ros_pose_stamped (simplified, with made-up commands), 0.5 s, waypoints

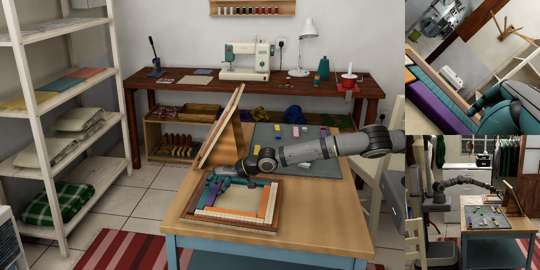R 744 145 36, 41 -2 -91, 91 -7 41, 18, tips 13 17 104, 13 60 105, 5 36 61. Base. Camera 539 1178 702, 21 -89 -40, -98 -21 -3
pose: {position: {x: 0.7436, y: 0.1449, z: 0.0361}, orientation: {x: 0.716, y: 0.665, z: 0.148, w: 0.152}}
gripper: {position: 0.0182}
thumb: {thumb_x: 0.0128, thumb_y: 0.0173, thumb_z: 0.1045}
index: {index_x: 0.0128, index_y: 0.0599, index_z: 0.1054}
middle: {middle_x: 0.0053, middle_y: 0.0362, middle_z: 0.0610}
base: {forward: 0.0000, left: 0.0000, turn_left: 0.000}

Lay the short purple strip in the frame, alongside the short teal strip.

pose: {position: {x: 0.7254, y: 0.1297, z: 0.0588}, orientation: {x: 0.717, y: 0.664, z: 0.147, w: 0.150}}
gripper: {position: 0.0162}
thumb: {thumb_x: 0.0132, thumb_y: 0.0198, thumb_z: 0.1043}
index: {index_x: 0.0126, index_y: 0.0599, index_z: 0.1054}
middle: {middle_x: 0.0053, middle_y: 0.0363, middle_z: 0.0613}
base: {forward: 0.0000, left: 0.0008, turn_left: 0.000}
